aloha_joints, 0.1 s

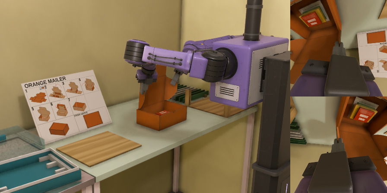R joints 94 49 79 104 55 72 14, 575 -158 1010, 39 15 -91, -43 90 -3, 2. L joints 101 36 70 101 59 68 26, 575 86 1011, 39 -15 -91, 43 90 3, 2. Torso joints 826. Base. Camera -733 1466 1554, 65 -70 -29, -73 -69 1
[1.767, 0.621, 1.225, 1.757, 1.033, 1.186, 0.445, 0.02, 1.635, 0.852, 1.379, 1.823, 0.955, 1.263, 0.250, 0.02, 0.826, 0.000, 0.000, 0.000]

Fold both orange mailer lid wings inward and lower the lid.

[1.773, 0.540, 1.216, 1.767, 0.899, 1.299, 0.820, 0.00, 1.638, 0.789, 1.367, 1.859, 0.794, 1.373, 0.646, 0.00, 0.826, 0.000, 0.000, 0.000]
